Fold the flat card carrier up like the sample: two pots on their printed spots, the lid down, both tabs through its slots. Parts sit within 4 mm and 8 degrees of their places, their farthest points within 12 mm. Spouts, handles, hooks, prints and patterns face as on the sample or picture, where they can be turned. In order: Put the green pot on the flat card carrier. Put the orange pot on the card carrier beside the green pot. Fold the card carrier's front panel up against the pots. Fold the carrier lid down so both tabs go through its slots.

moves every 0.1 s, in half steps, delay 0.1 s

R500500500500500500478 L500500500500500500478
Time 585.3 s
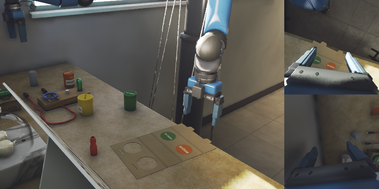C525 R354579562500600500574500433094e428531591 L547610440500600500575500433094e570566515

R525508489500518500500 L480494515500498500500
R565524471500546500500 L448482537500492500500
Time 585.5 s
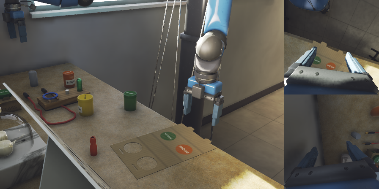C525 R355579562500600500573500432094e428531591 L547609440500600500575500434094e570566515

R590534460500562500500 L430478549500490500500
R593536458500566500500 L426478554500490500500
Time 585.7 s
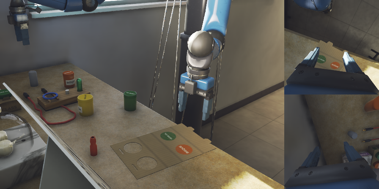C525 R363582558500600500558500418072e433537590 L540607445500600500577500436072e568566517

R593536458500566500500 L424480554498488502500
R595536457500568498500 L422484552499488504500
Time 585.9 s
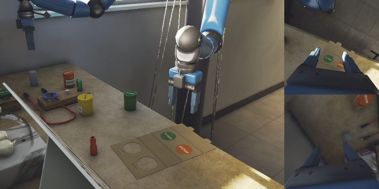C525 R373586553500600500536500407072e441545589 L531605451500600499580499439072e566567520

R593536458500568498500 L422488552499490504500
R593536458500568500500 L422492552498490502500
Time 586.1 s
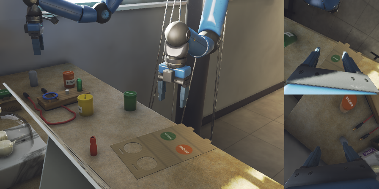C525 R384590548500600500510500401072e448550589 L523603457499600498582500443072e564567522

R593536458500568500500 L422496554500490502500
R593536458500568500500 L422498554502488502500
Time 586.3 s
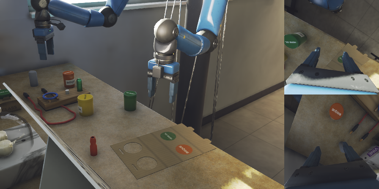C525 R394594544500600500485500401072e455555588 L514603463499600497584500446072e562567524

R591536458498566498500 L424500554502488500500
R591536458498566498500 L422500554502490500500
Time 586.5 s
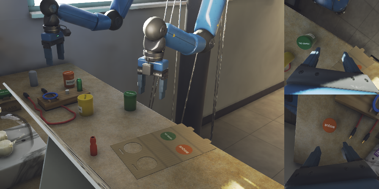C525 R404598539499600500460500408072e462559589 L506603469499600498587500450072e560567525

R569524469500550500500 L422500554504490499500
R530510486500522500500 L422500552504490499500
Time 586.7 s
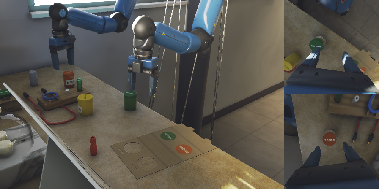C525 R414602535500600500440500420072e468561589 L497603475499600499589500454072e556566526

L443500540502492500500
L474498519
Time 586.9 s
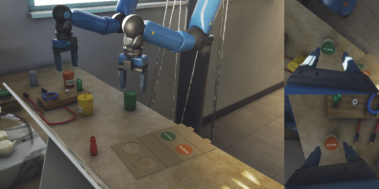C525 R416603534500600500436500423072e470562589 L489603480500600500590500457072e552565526

hold
hold
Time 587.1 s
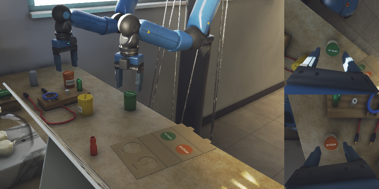C525 R416603534500600500436500423072e470562589 L487603482500600500591500458072e550565526

L504500498500500500500
hold
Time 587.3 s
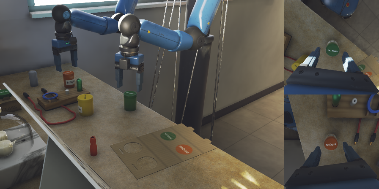C525 R416603534500600500436500423072e470562589 L487603481500600500591500458072e550565526

R500504500500500500494 L500504500500500500494
R500522500 L500522500
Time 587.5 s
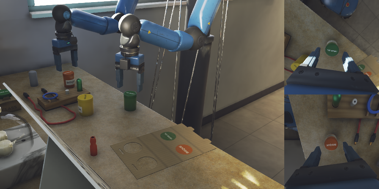C525 R416603534500600500436500423072e470562589 L488603481500600500591500458072e550565526

R502540502 L502540500
R504548501 L506546499500498500500
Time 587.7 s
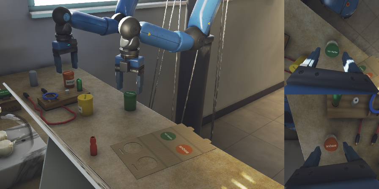C525 R416606534500600500436500423072e470562589 L488606481500600500591500458070e551565526

R504544501500500500475 L506542499500498500479
R504524499 L504524499
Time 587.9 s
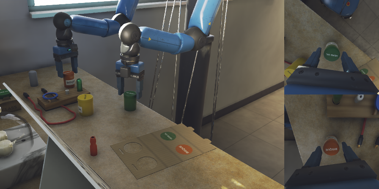C525 R416611534500600500436500423060e471563590 L488611481500600500591500459059e552565527

R502506500
L500504500
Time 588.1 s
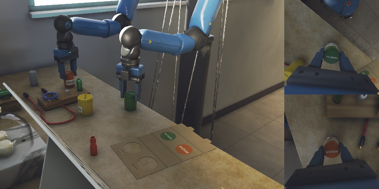C525 R416613534500600500436500423049e472563590 L488613481500600500591500459049e552566527

R502496500 L500500500500502500500
R510470499500492500500 L500488500500508500500
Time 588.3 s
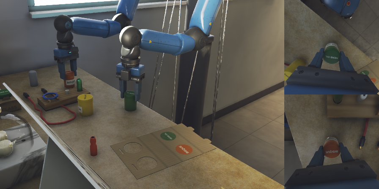C525 R417613534500600500436500423049e472563590 L488613481500600500591500459049e552566527

R522446495500480500500 L500472500500516500500
R551452491500456500500 L500462500500518500500
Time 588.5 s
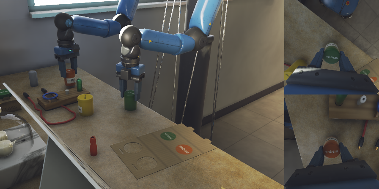C525 R418609533500600500440500420049e472563591 L488611481500600500589500455049e552566527

R579468488500436500500 L500466500500516500500
R595480486496426502500 L502480500500510500500
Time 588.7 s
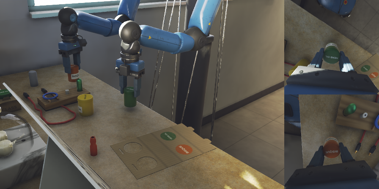C525 R424604532500600500457500410049e474564591 L488607481500600500586500449049e552565527

R600486481495424505500 L502492502
R600488481495426505500
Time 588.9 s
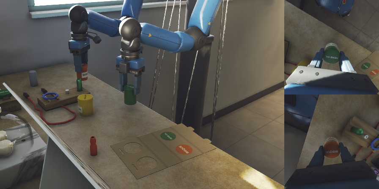C525 R435602530498600498484498401049e479566593 L488606481500600500584500446049e551565526

R588490483495434505500
R551494489496460502500
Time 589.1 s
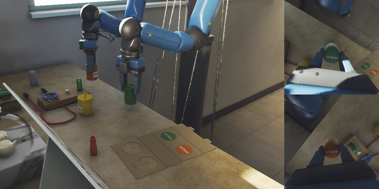C525 R446601528497600495512496401049e485568596 L488606481500600500584500446049e551565527

R518498498
hold
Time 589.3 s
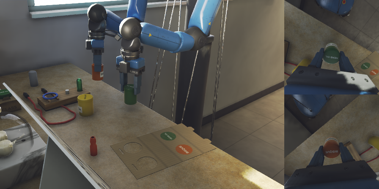C525 R450601527497600494523495403049e488569597 L488606481500600500584500446049e551565526

R498500500
hold
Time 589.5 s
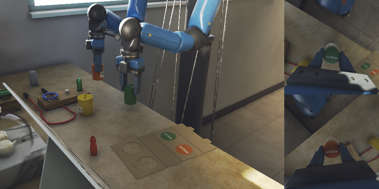C525 R450601527497600494523495403049e488569597 L488606481500600500584500447049e551565527

hold
B501503499
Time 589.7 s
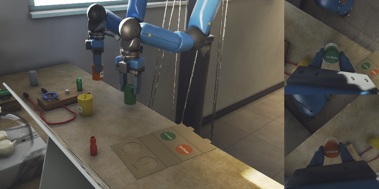C525 R450601527497600494523495403049e487569597 L488606481500600500584500447049e551565527

B502511496
B505521492
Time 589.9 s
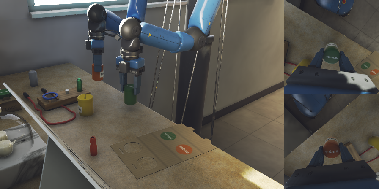C525 R450601527497600494522495403049e488569597 L488606481500600500584500446049e551565526

B507532489
B509542486
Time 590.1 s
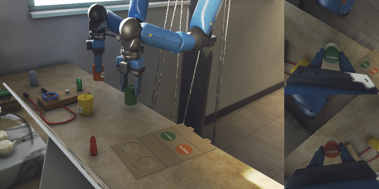C525 R452601525497600494521494402049e490569594 L489605478501600499584499445049e553565523

B511550482
B513556480
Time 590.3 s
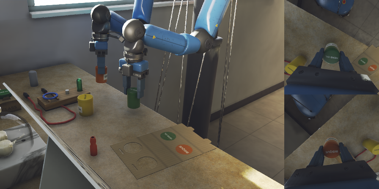C525 R457601519497600494519495402049e495569588 L493606471501600500582499443049e557565516

B515560478
B515562477
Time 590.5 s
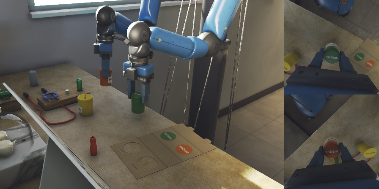C525 R462601510496600494516495401049e502569580 L497606461500600500580500441049e562565505

B515564476
B515563477
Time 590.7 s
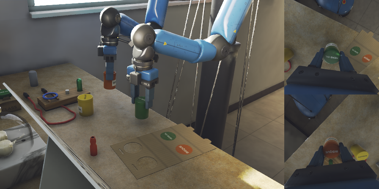C525 R467601502496600494512495401049e510569570 L500606452500600500578500438049e566565493

B515561477
B514558479
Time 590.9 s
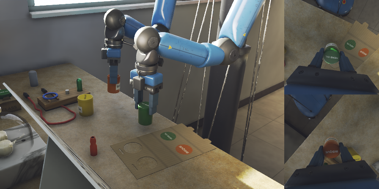C525 R472601493496600495508495400049e517569560 L503606442500600500576500435049e571565481

B512553481
B510545484
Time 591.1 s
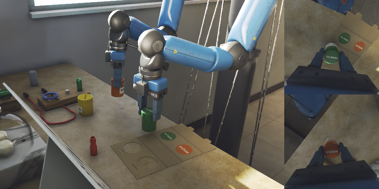C525 R477601485496600495505495400049e524569550 L506606432500600500574500433049e575565469

B508536487
B506526490
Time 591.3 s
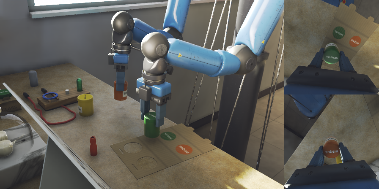C525 R480601478496600495503495400049e529569542 L508606425500600500572500431049e578565460

B504516493
B501507497
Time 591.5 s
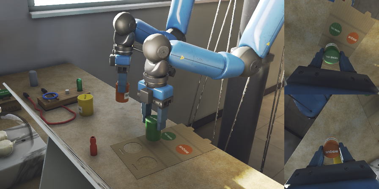C525 R481601475496600495501495400049e532569537 L508606422500600500571500430049e579565454

hold
hold
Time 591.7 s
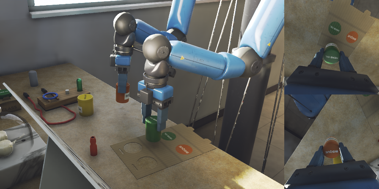C525 R481601475496600495501495400049e532569535 L508606421500600500571500430049e580565453

hold
hold
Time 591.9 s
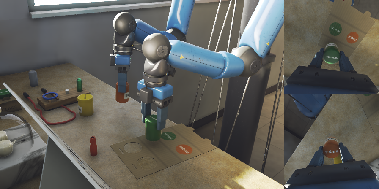C525 R481601476496600495501495400049e532569536 L508606422500600500571500430049e580565453

hold
L522504517500516500500 B500500500
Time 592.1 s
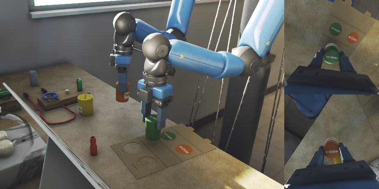C525 R481601476496600495501495400049e532569536 L508606422500600500571500430049e580565453

L543508539500532500500
L546508544500534500500
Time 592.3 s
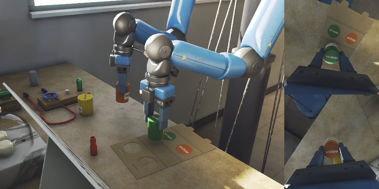C525 R481601475496600495501495400049e532569536 L511607425500600500565500424049e581566454

L541508539500530500500
L534514532502518500500
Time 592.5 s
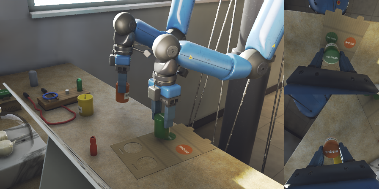C525 R481601475496600495501495400049e532569536 L516607429500600500555500416049e587568457

L527518525502506500500
L516516512
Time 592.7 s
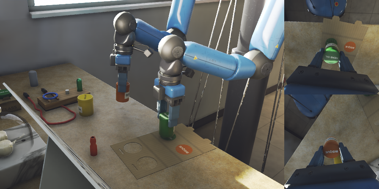C525 R481601476496600495501495400049e532569536 L520609433500600500550500414049e591569459

L504516503
L500514500500500500500
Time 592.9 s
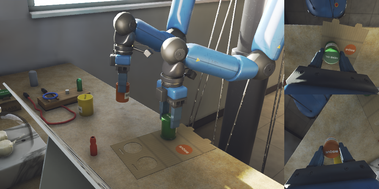C525 R481601475496600495501495400049e532569536 L521611434500600500550500414049e594570460

L500510502500500500512
hold
